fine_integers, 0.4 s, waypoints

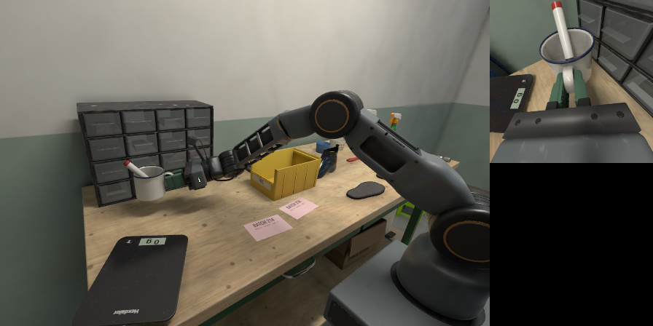R 639 365 1002, 39 88 -26, 92 -40 0, 13. Camera 21 543 1317, 75 -55 -38, -57 -82 5
63924,36522,100220,-17352,-11324,-13292,1292

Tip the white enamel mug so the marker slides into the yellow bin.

63890,36341,100973,-17304,-11302,-13310,107
